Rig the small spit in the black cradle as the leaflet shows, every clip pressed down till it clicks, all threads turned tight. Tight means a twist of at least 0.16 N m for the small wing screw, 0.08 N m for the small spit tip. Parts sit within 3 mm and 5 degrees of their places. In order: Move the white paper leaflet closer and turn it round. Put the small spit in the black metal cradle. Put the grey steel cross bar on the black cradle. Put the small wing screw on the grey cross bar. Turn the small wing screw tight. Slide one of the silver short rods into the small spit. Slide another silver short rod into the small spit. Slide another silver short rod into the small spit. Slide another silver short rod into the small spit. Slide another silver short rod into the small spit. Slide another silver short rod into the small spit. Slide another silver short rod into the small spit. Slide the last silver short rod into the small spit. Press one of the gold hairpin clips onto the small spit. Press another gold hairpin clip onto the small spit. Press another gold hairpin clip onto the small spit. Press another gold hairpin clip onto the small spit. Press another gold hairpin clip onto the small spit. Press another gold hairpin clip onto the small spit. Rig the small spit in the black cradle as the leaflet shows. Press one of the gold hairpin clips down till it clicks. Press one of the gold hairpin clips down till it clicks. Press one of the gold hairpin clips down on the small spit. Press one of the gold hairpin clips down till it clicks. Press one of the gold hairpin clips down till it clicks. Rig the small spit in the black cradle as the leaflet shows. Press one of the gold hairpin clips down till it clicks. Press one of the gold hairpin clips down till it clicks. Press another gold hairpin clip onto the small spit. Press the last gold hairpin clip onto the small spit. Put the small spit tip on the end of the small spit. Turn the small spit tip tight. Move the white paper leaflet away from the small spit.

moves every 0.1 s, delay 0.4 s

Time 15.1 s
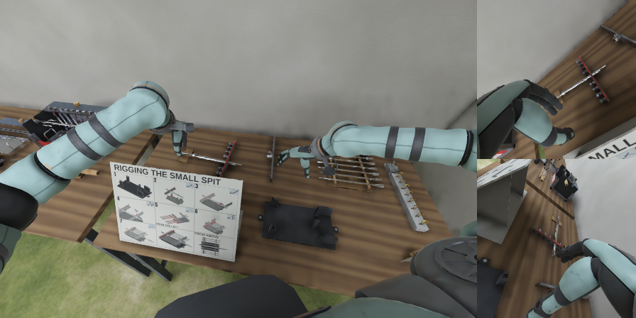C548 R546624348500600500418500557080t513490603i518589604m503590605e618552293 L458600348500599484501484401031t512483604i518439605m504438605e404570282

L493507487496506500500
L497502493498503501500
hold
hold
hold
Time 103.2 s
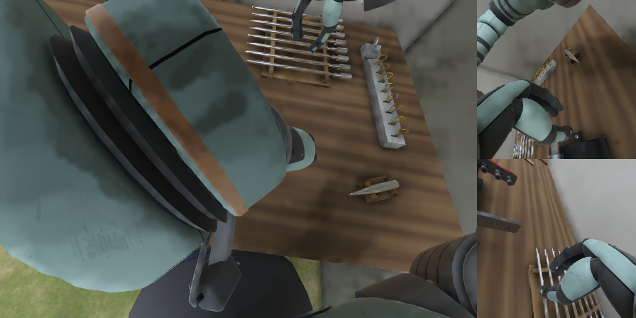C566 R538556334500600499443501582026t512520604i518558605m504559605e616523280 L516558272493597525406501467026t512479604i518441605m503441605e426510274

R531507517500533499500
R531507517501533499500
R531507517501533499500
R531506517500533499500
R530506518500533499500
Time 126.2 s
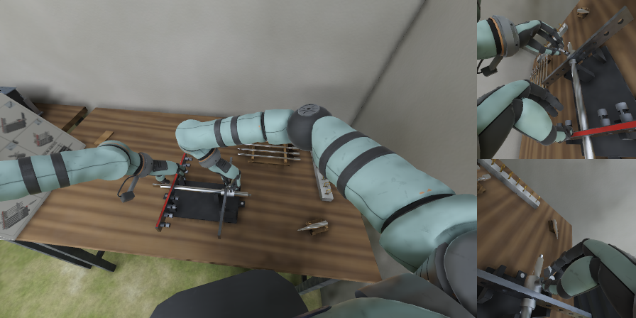C550 R496629330503600497592496460006t513527605i518546605m504546606e538563320 L451628333495598521408504460026t512480604i518441605m503441605e385557267

R502501502
R501502501499500500500
R501504500499500500500
R502503499
R502502499t502512496
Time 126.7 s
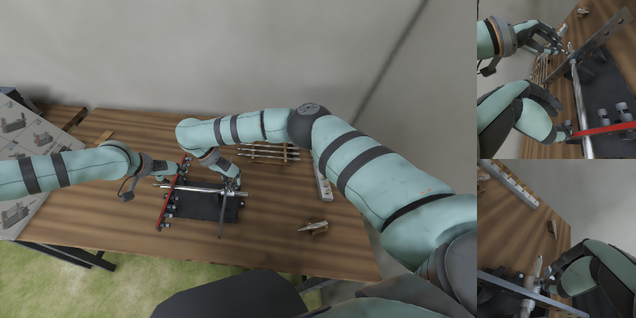C550 R496629331504600495592495460006t513527605i518546605m504546606e537562320 L451628333495598521408504460026t512480604i518441605m503441605e385557267

R501502499t502514495i499491496m500497498
Rt502516494i499490496m500496498
Ri499489495
hold
hold
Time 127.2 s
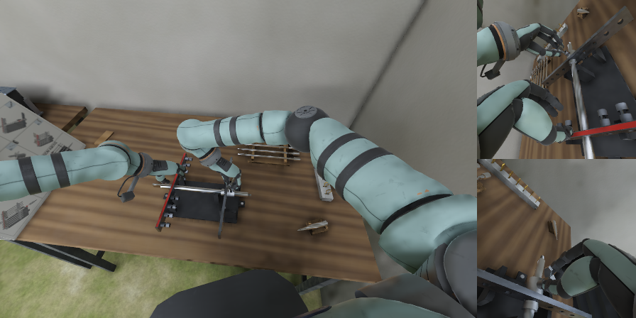C550 R497631331504600494591494460006t513527605i518545605m504546606e536564320 L451628333495598521408504460026t512480604i518441605m503441605e385557267

R501499499
R501498499499500500500
R500497498498500500500
R499496498498500500500t500510497i500492497m500497499
R500496498
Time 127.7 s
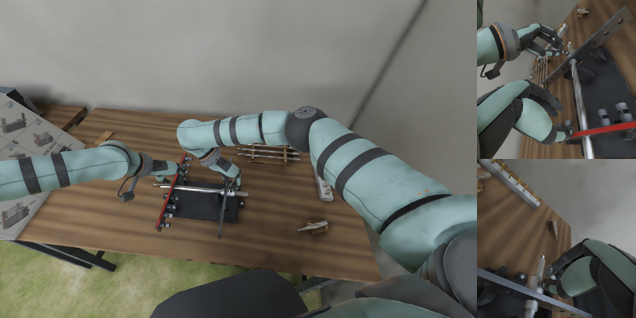C550 R497631331504600494591494460005t514528604i517546605m503546606e536564320 L451628333495598521408504460026t512480604i518441605m503441605e385557267

hold
hold
hold
L503499498501498499500
L505498496502494498500
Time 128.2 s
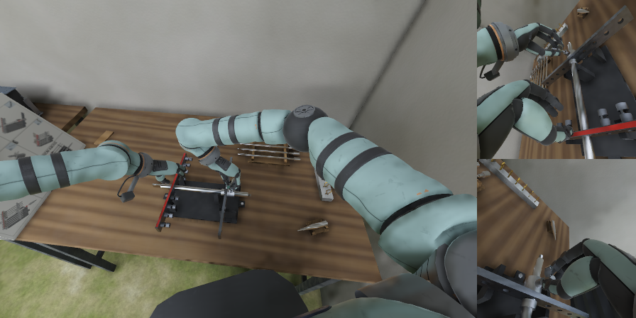C550 R496630331505600492591493460006t514528604i518546605m503546606e536563320 L451628332495598521408504460026t512480604i518441605m503441605e386557267

L509498493504488496500
L514498489506482494500
L518496487507477492500
L519495487509473490500
L520496487510472490500
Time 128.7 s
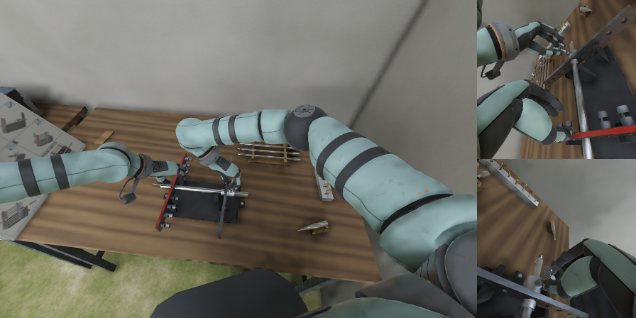C550 R496630331504600492591493460006t513528604i518546605m503546606e536563320 L452628332495597522410506456026t512480604i518441605m503441605e385557266

L520496488510471490500
L521496488511471490500
L521496487511471490500
L521496486510471490500
L521497486509472491500e556548477
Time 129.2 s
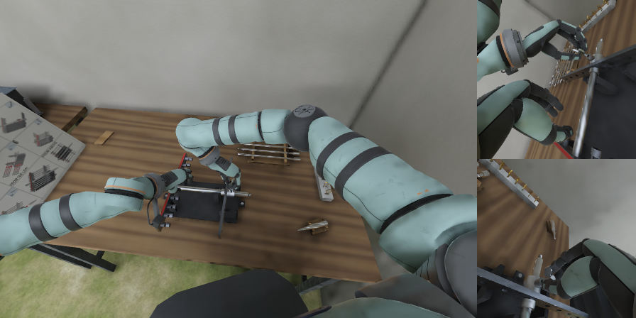C550 R496630331504600492591493460006t513528604i518546605m503546606e536563320 L461626326498594534439526425026t512480604i518441605m503441605e385582255

L519497487508475492500e553536481
L516497489507479494500e547525484
L512498493505485496500
L508499496503491497500
L504499497
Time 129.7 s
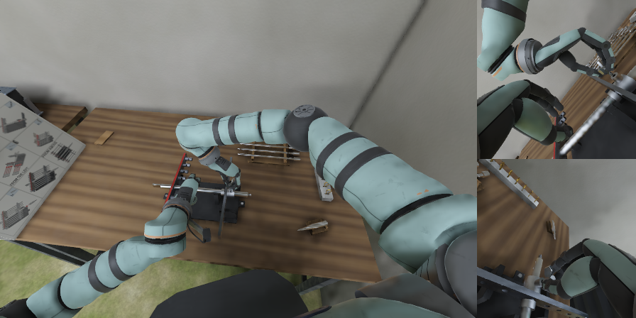C550 R496630331504600492591493460006t513528604i518546605m503546606e536563320 L471624320493587548493548413026t512480604i518441605m503441605e409614242

hold
hold
hold
hold
hold
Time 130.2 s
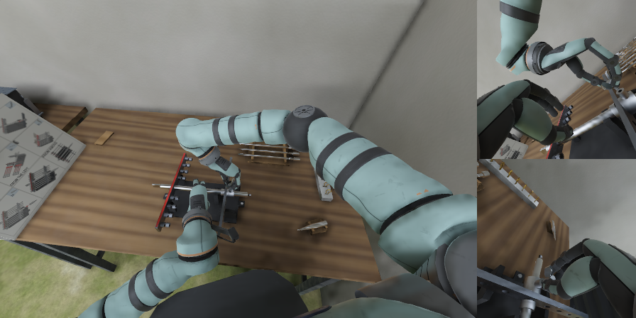C550 R496630331504600492591493460006t513528604i518546605m503546606e535563320 L476624317487584553519554418026t512480604i518441605m503441605e425622236

L500499500
hold
Rt499510497m501496498
L500499499
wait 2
R501499499501500501500
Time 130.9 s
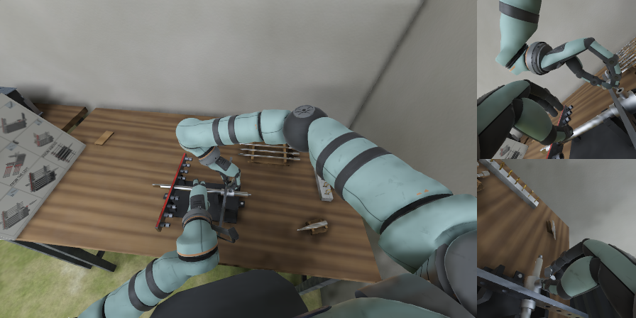C550 R496630331504600492591493460006t513528604i518546605m503546606e535563320 L476624317487584553518554418026t512480604i518441605m503441605e425622236

R501499499502500502500
R502499498503500503500
R502499498503500503500
hold
R501500499
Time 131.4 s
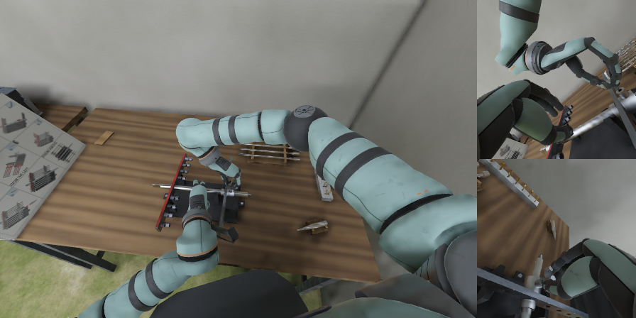C550 R496630331504600492591493460006t512528604i518546605m503547606e536563320 L476624317488584553518554418026t512480604i518441605m503441605e425622236

Rt501510497
hold
hold
hold
hold
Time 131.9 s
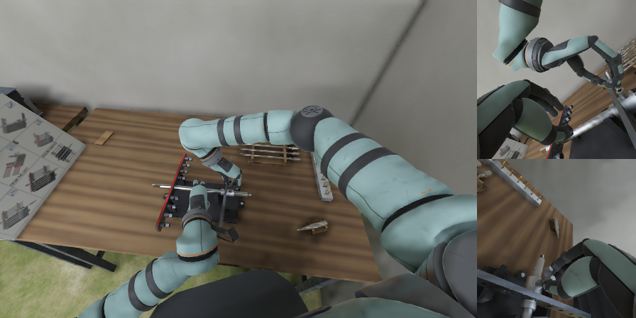C550 R496630331500600496592498460006t512528604i518546605m503547606e539564321 L476624317487584553518554418026t512480604i518441605m503441605e425622236

R500499498
R500500498
hold
R501500499
R501501499
R500501499
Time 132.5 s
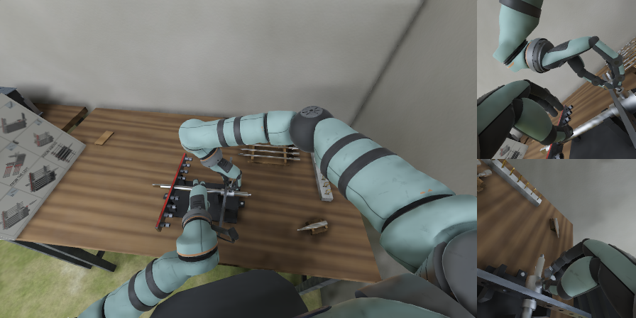C550 R496631331500600496592498460006t513528604i518546605m503547606e539564321 L476624317487584553518554418026t512480604i518441605m503441605e425622236

R500500499
hold
Rt502510497i499493497m500495497
hold
hold
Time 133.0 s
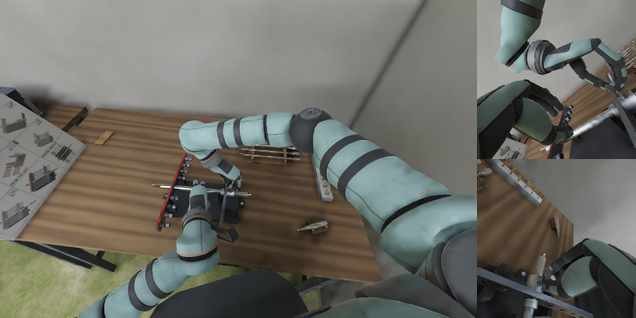C550 R496632331500600496592498460006t513528604i518546605m503547606e539565321 L476624317487584553518554418026t512480604i518441605m503441605e425622236

R501499499
R501500499
R500500499
R500500499t500511497m501497499
hold
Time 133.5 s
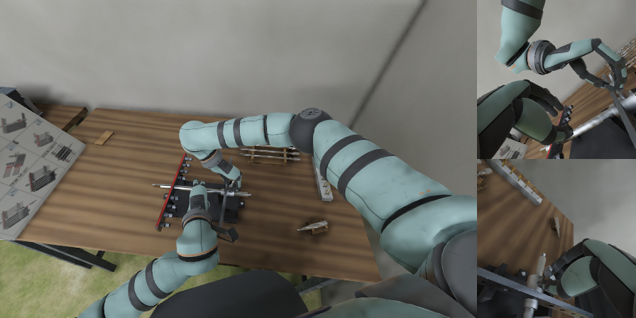C550 R496632331500600496592498460006t514527605i518546605m503546605e539565321 L476624317487584553518554418026t512480604i518441605m503441605e425622236

hold
R500499499
R499499499
hold
R499499499
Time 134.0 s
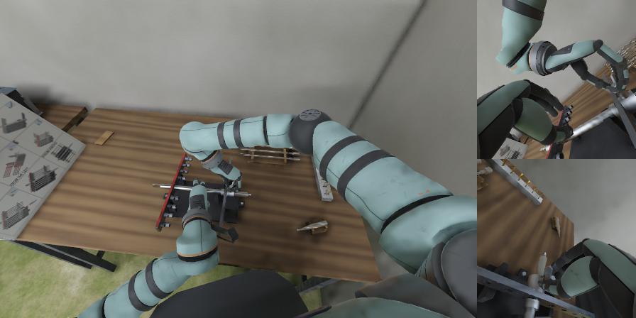C550 R497632331500600496592498460006t513528605i518546605m504546606e539566320 L476624317487584553518554418026t512480604i518441605m503441605e425622236

hold
R499499499t501512496i499491496m500495497
Rt501513495i499490496m500494497
Rt501515495i499489496
R500499499
L498499500500503501500
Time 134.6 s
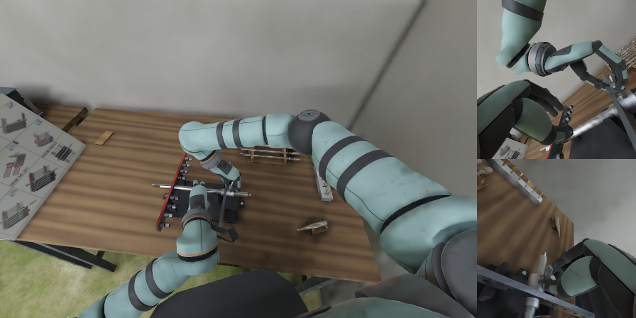C550 R496632331500600496592498460006t513528605i518546605m504546606e538566320 L476624317487584553518554418026t512480604i518441605m503441605e425622236

L495499502498506502500
L491500505496512504500
L488500507494518507500e459479517
L484501509493523509500e448467522
L481501511491527509500
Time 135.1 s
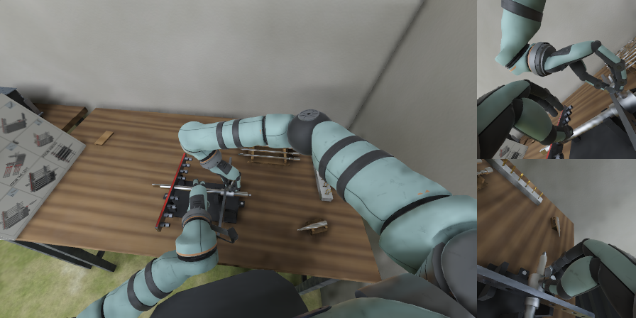C550 R496632331500600496592498460005t513528604i517546605m503546606e538566320 L475624317488584553517554418026t512480604i518441605m503441605e424622236

L480501512490529509500
L481501512490529510500
L481501512490528510500
L481501512490528510500e473433526
L481500512490529509500
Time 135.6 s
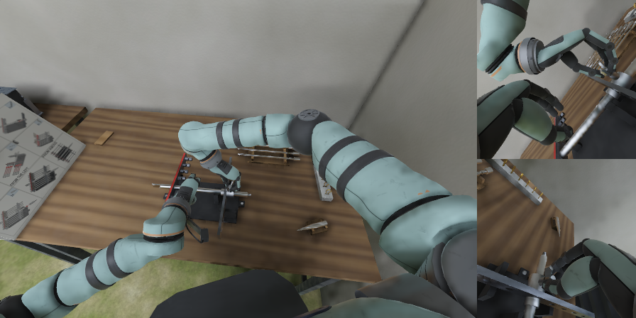C550 R496632331500600496592498460005t513528604i517546605m503546606e538565320 L468626322494589546478543413026t512480604i518441605m503441605e401607245

L481500512490528509500
L483500511492525508500
L486499509493521507500
Rt500514495 L490498507495514505500
L495498504497508503500
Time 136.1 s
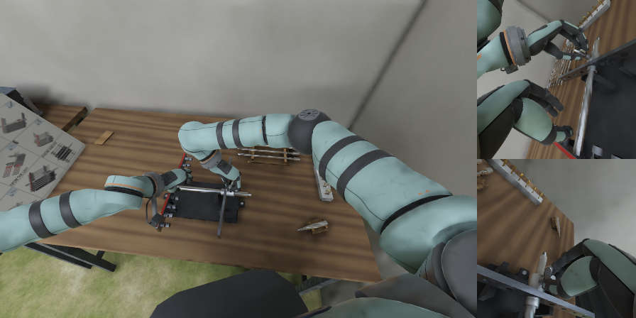C550 R496632331500600496592498460005t513528604i517546605m503546606e538565320 L458627328497595530428519433026t512480604i518441605m503441605e383573258

L498499501
L500499499
hold
hold
hold
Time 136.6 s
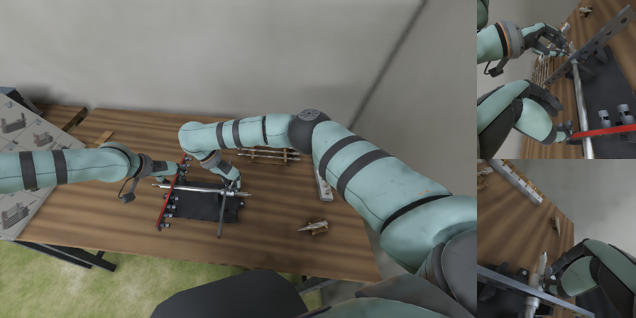C550 R496632330500600496592498460005t513528604i517546605m503546606e538565320 L451628333495598521409504460026t512480604i518441605m503441605e387550269

hold
hold
L501498498
hold
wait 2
R501499499502500501500t500518493i499487494m501493497
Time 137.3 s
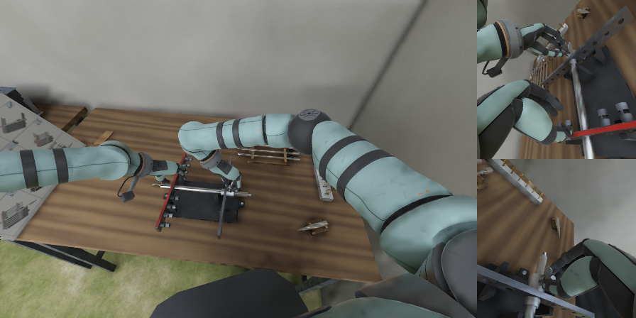C550 R496632330500600496592498460005t513528604i517546605m503546606e538565320 L451628333495598521408504460026t512480604i518441605m503441605e387550270

R501499499503500501500t500519493i499486494
R501500499503500500500i500486493
R501500498502504500500m500492496
R501499498501525500500
R501499499501547500500t501520492i496490495
R501499499500556500500
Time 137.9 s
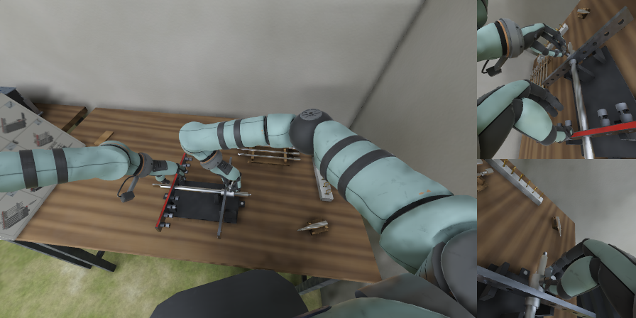C550 R496632331500600498592500460005t513528604i516546605m504546606e539565320 L451628333495598521408504460026t512480604i518441605m503441605e387550269

R501499498500557500500t503518494i496493497m501493497
R501499498500557500500t504519493i498489495m501492496
R501499498500557501500
R500499498500558501500
R500499498500557501500t506518493i499488495m501490495e548501495
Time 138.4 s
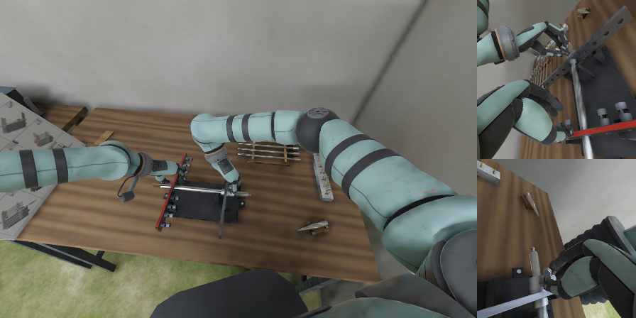C550 R497633330500600500553500415004t510529604i518544604m503546606e544565321 L451628333495598521408504460026t512480604i518441605m503441605e388550269

R499499499500557500500
R499499500500557500500
R499499501500554501500
R500499501500551501500e522478497 L500499499
R500499500500547500500e512477500
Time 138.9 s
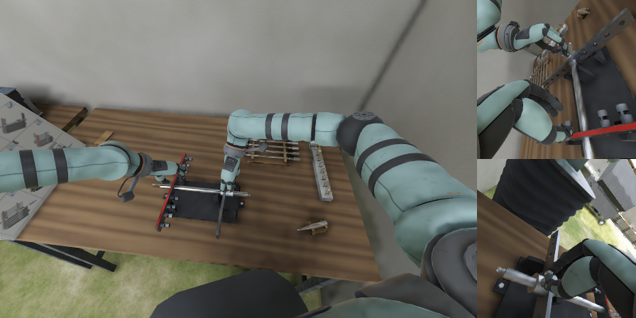C550 R496633330500600501448501415003t510530604i517544604m502548606e568567321 L450628333495598521408504460026t512480604i518441605m503441605e387550270

R499499499500542501500e512504495
R499499499500538501500t503515494i500491496m502491496e515534487
R500498501500526501500t500506498i500497499m501496499
R501498501501511501500t498499500i500502500m500501500
Rt498499500i500503500
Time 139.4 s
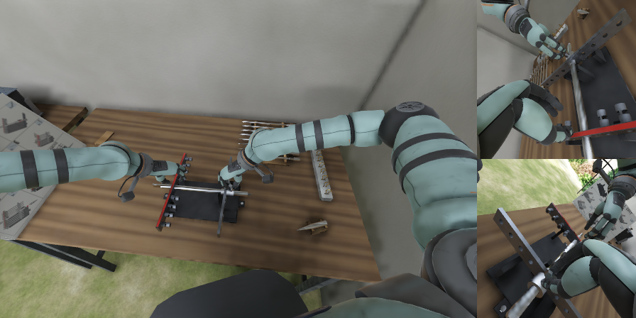C550 R496633330501600500400501499003t512530604i517543604m501547606e583559319 L451628333495598521408504460026t512480604i518441605m503441605e387550270

Rt498498500i500503500m500502499
Rt499498499i500503500m500502499
Rt499496500i500505501m499505500
Rt499496500i500508501m500506500
Rt499496500i499509501m501504500
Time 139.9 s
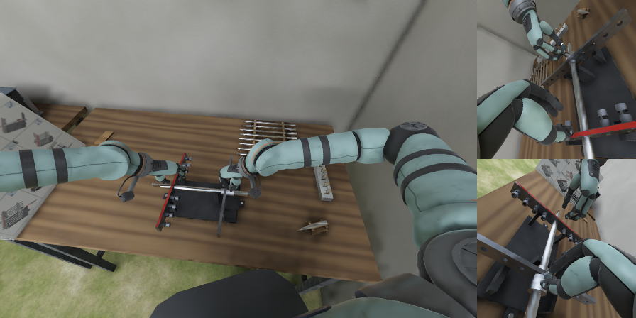C550 R495632330499600500407499537005t514528604i518544604m501549606e588568315 L451628333495598521408504460026t512480604i518441605m503441605e387550270

Rt500499500i499505500
R500498498t500501500m502500500
R499494497i500499500
R498489497500499500500
R499488497500483499500e497486505
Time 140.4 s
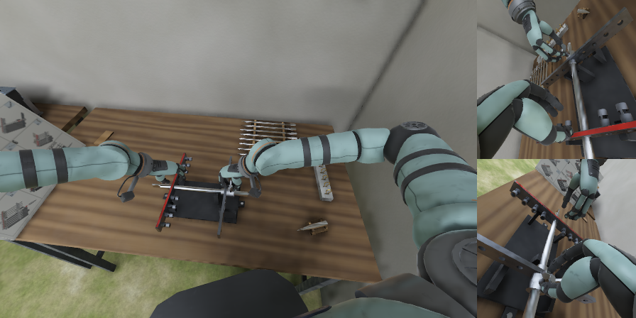C550 R495632330500600500407499537018t513523604i518553605m501555605e588568314 L451628332495598520408504460026t512480604i518441605m503441605e387550269

R501489497500464499500e493477508
R502491500500455500500e490485507
R501491501500452501500
R500493500499450501500
R501496499499449500500
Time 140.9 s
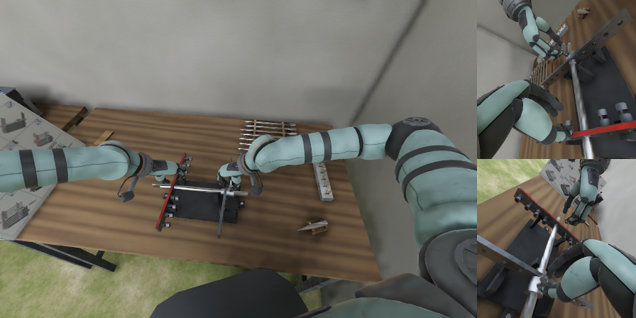C550 R495629329501600500404500527017t513524604i517554605m503555605e588565316 L451628333495598521408504460026t512480604i518441605m503441605e387550270

R501498499500450500500
R501499500500450500500
R501499500500450500500
R501498500501450499500
R501499501501450499500e454493504
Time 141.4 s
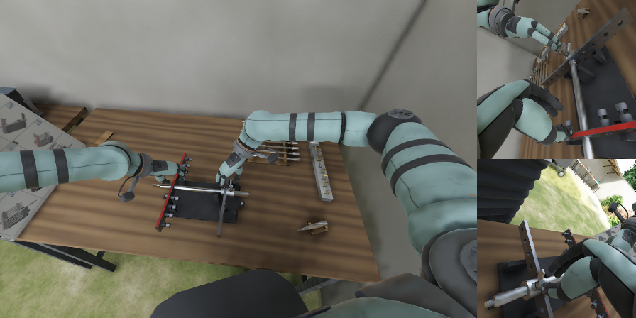C550 R496626329500600500420500440017t513524604i517554605m503555605e578565319 L451628333495598521408504460026t512480604i518441605m503441605e387550269

R500499501501450499500
R500499501501450499500
R500500501502450499500
R500503500502458499500
R501507500501470499500
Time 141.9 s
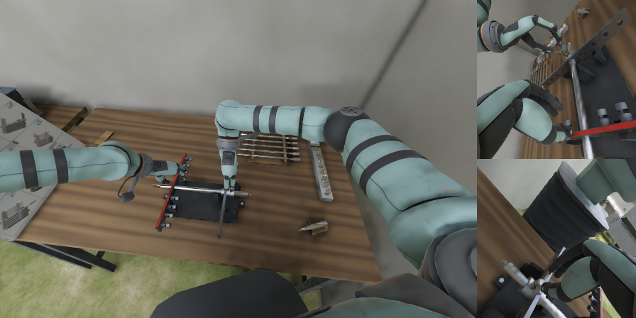C550 R496626330499600499503499400017t513524604i517554605m503555605e556565322 L451628332495598521408504460026t512480604i518441605m503441605e387550269

R502509500501489499500
R502512500501510499500
R502512501501529500500
R502511501501544500500m500504505
R503510502501552499500m500506507
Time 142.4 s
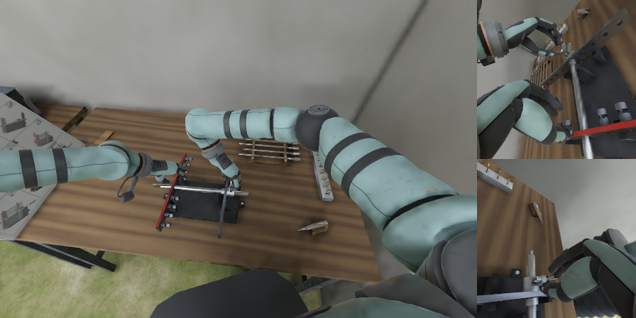C550 R496627331499600499575500434017t513524604i517554605m503554604e542564321 L451628333495598521408504460026t512480604i518441605m503441605e387550270

R503509501501554499500m500508508
R504509500501554498500m500510509
R504509500500554498500m500512510e544507496
R504509500500553499500m499515510
R504509500500553499500m499517511
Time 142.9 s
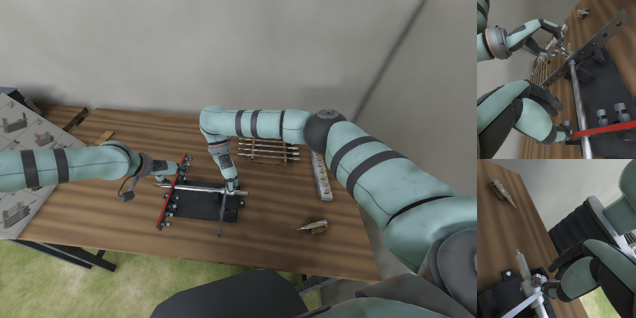C550 R495629331499600499527499404014t513524604i517554605m504548599e549567323 L451628333495598521408504460026t512480604i518441605m503441605e387550271

R504510500500554499500m499520511
R504510499500554499500m499521511
R503511498499551499500m499522510
R503511498498548499500m499523510
R502512497497547499500m500524510e513507493
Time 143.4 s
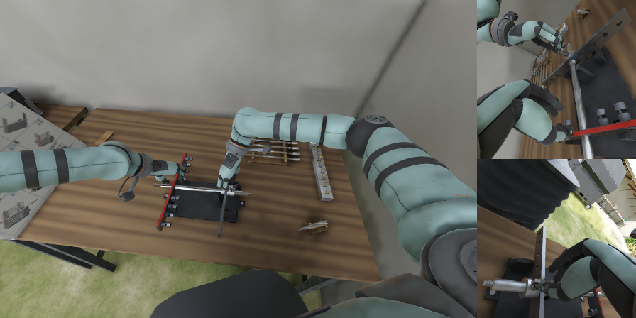C550 R495629330499600501433500426013t513524604i517554605m504546600e573569320 L451628333495598521408504460026t512480604i518441605m503441605e387550270

R501512496498548500500m500524509e508529489
R501513496498550500500m500525509e501539488
R500512497498553501500m500525509
R499512497498545501500t504499501
R499512497498524501500t505498501m500524508
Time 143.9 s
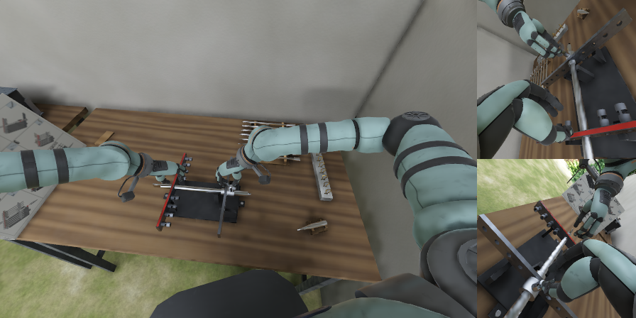C550 R494629331500600502401500512014t511525604i517554605m504548602e587565317 L451628333495598521408504460026t512480604i518441605m503441605e387550271

R499512497498508500500t506498502m499524508
Rt507497502
Rt508496501
R499511497t509496501
R499509496t509495501
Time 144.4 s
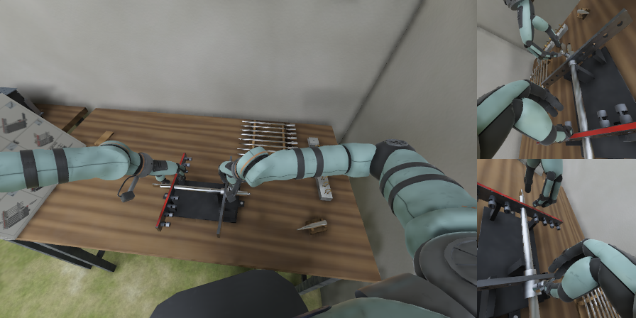C550 R494628331500600503438498578013t509526604i517554605m504552603e583579314 L450628333495598521408504460026t512480604i518441605m503441605e387550271

R499505496497491500500t510495501
R500501495497468500500t510494501m499524507
R501500495497451500500m500523506
R502499498498449500500e507463508
R502499500499451501500t496501500
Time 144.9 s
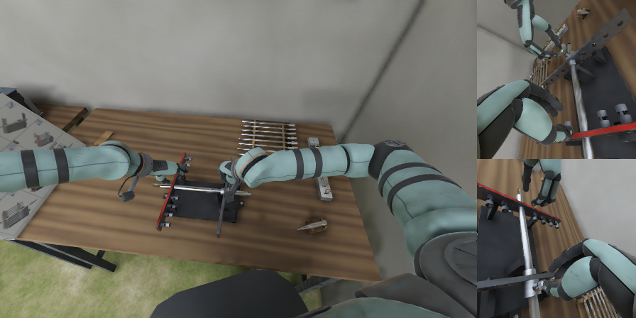C550 R494628331500600503439498579013t510527604i517554605m503552603e583579314 L450628333495598521408504460026t512480604i518441605m503441605e387550271

R501499502499452501500t494503500m500512502
R500497502500452501500m500490498
R500497499500448501500m500482495
R502498498499444500500m500483495
R502498499499442500500t499500500m500490497
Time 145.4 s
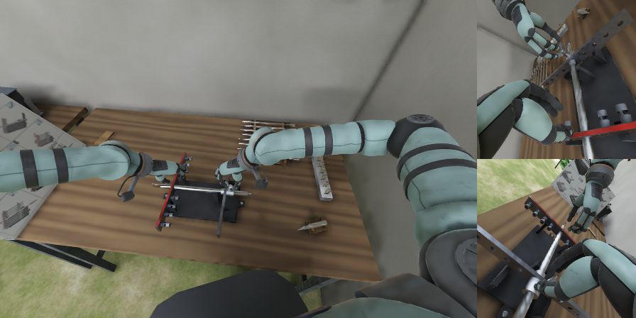C550 R495627329501600501401501510028t519522605i517554605m503572610e587563316 L450628333495598521408504460026t512480604i518441605m503441605e387550270

R501498500500442500500
R500499501500442500500
R500499501501442499500
R500498500501443499500
R500499500501442499500e456490499
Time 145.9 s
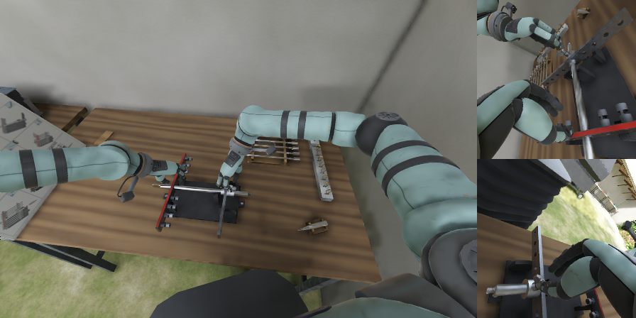C550 R496626330500600500439500420018t513524605i517554605m503556606e572567320 L451628332495598521408504460026t512480604i518441605m503441605e387550270

R500499501502442499500
R500500501502442499500
R500503501501452499500
R500507501501467499500
R501509500501487500500
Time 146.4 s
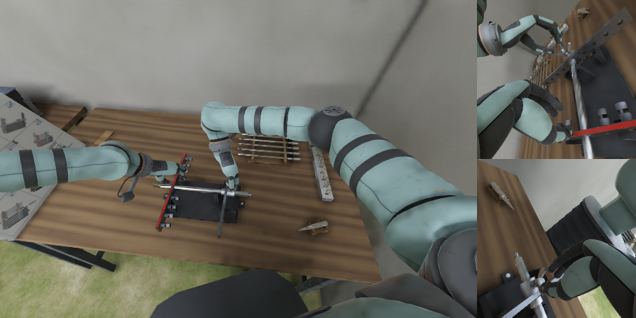C550 R496626330499600499544500410017t513524605i517554605m503554606e547564322 L451628332495598521408504460026t512480604i518441605m503441605e387550269

R502511498501508500500
R503513498500529499500t499498500
R504513498500547499500
R505513499499556499500t499497501
R506512498498559499500t501500501i500499500m500498499
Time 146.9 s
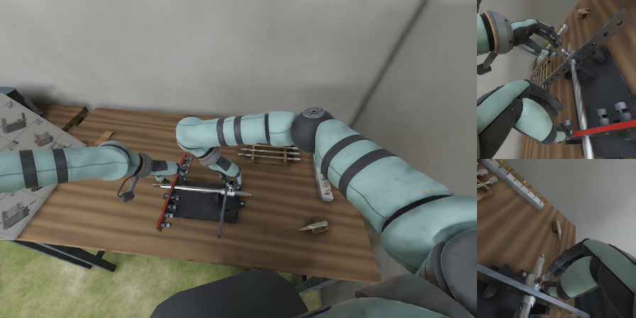C550 R495628332499600500593501463015t514526604i517554605m503554606e540565321 L451628333495598521408504460026t512480604i518441605m503441605e387550270

R506512497498560499500t503505500i500496499m500496499
R505512496498560499500t505512498i500494498m500495498
R504512495498559499500t506513497i500494498m500496498
R503512495498559499500t508499502i500506502m500503501
R502511494497560499500t512498503
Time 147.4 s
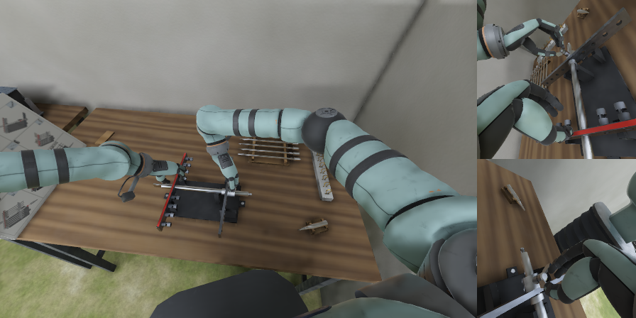C550 R496628331498600501535502406014t509525603i517551604m503554605e549566322 L451628333495598521408504460026t512480604i518441605m503441605e388550270

R502511494497559500500
R502511496497557501500t517499503i500503500
R502511497497554501500t519501503
R500511496497552501500t522503502
R498511495496549502500t523504501e512523488
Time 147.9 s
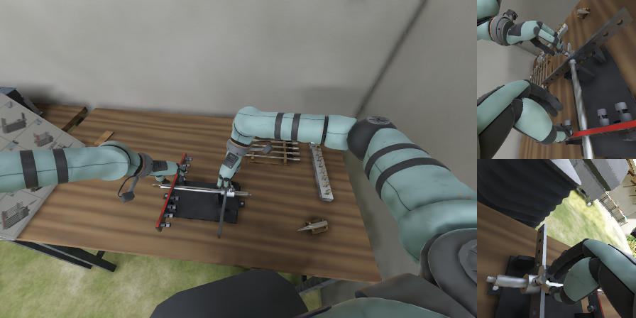C550 R495629330500600503431502428014t501525602i517551605m503552605e574569319 L451628333495598521408504460026t512480604i518441605m503441605e387550270

R497510495497549503500t523507500e507545482
R496510495498554503500t523509499e497548483
R495509495499555503500t523511498i501498500e485544487
R495506497500537503500t520514497
R495503497500512503500t517513497
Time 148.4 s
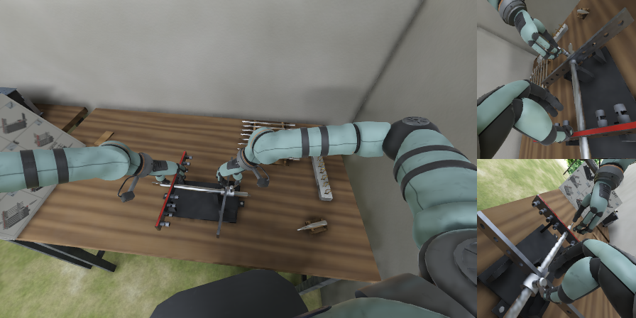C550 R495629331502600502402502519023t505518605i517554605m503554605e587568315 L450628333495598521408504460026t512480604i518441605m503441605e387550270

R497502497500481502500t512510497
R497498496500455502500t508509497m501499499
R497496495500445502500t504508498
R498494495500445502500t501507498
R498493495500446502500t500506499m502499500e492485509
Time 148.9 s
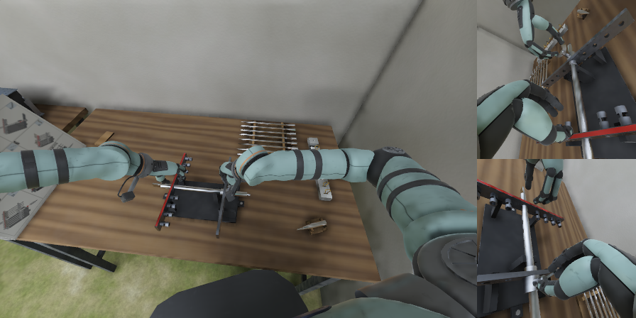C550 R495628331502600500438501578018t520523605i518554605m502555606e583582312 L450628333495598521408504460026t512480604i518441605m503441605e386550271

R499495498500446502500t497504499e482501508
R500497500500444502500t493498501
R501497501499443501500t489494501
R502498502499442500500m499500500
R501498501500442500500t493495501
